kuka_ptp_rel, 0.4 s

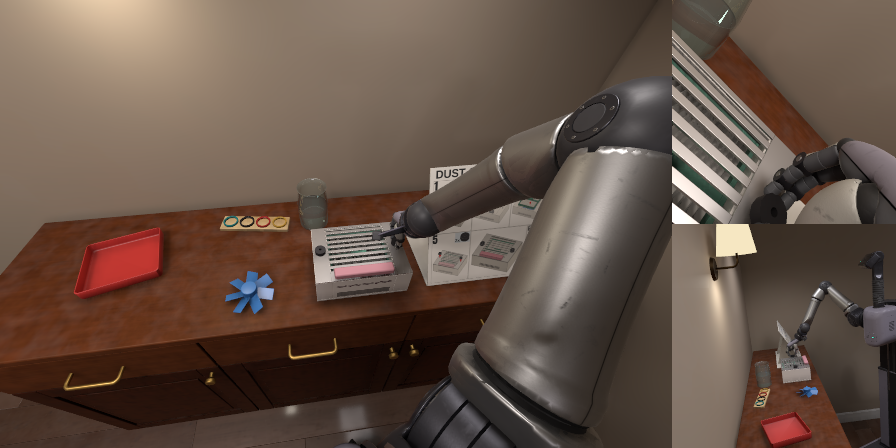R joints 163 39 -30 119 41 18 -61, 411 -423 961, 0 0 -100, 83 -56 0, 19, tips 13 23 104, 20 54 105, 5 55 105, -9 35 49. Torso joints 811. Base. Head -33 46. Camera 117 -47 1485, 58 -38 -72, -55 -83 0

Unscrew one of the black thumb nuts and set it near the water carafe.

PTP_REL {A1 0.55, A2 -0.27, A3 -0.66, A4 -0.14, A5 -1.20, A6 -1.67, A7 -0.32}
GRIP(4.0)
SET_ring({ring_x 0.0, ring_y 0.9, ring_z -1.5})
